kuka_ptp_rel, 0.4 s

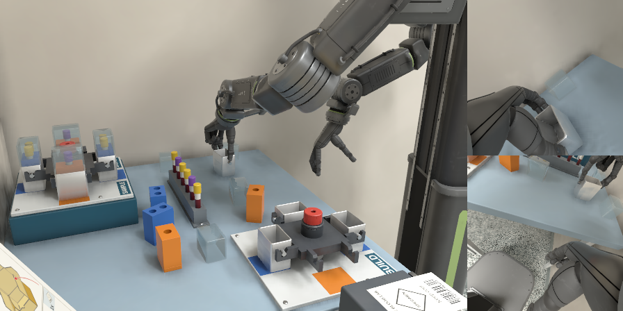R joints -51 12 -14 120 3 -51 22, 119 -129 838, -39 22 -90, 92 1 -39, 81, tips 13 -10 103, 18 89 104, 3 90 105, -11 90 102, -24 88 86. L joints 40 8 -84 75 34 -40 13, 417 -123 878, 0 0 -100, -48 88 0, 55, tips 13 -5 104, 20 -72 105, 5 -72 105, -8 -34 56, -18 -33 50. Torso joints 920. Base. Camera 383 956 1287, 1 -93 -36, -100 -1 0

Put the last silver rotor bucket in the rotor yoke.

L: PTP_REL {A1 -0.11, A2 0.56, A3 0.74, A4 2.03, A5 -1.32, A6 -1.77, A7 1.79}
L: GRIP(37.8)
L: SET_thumb({thumb_x 1.9, thumb_y -26.6, thumb_z -4.1})
L: SET_index({index_x -1.0, index_y 11.7, index_z -0.4})
L: SET_middle({middle_x 0.0, middle_y 10.3, middle_z -2.0})
L: SET_ring({ring_x 0.0, ring_y 0.0, ring_z -3.2})
L: SET_little({little_x 0.6, little_y -1.0, little_z -3.0})
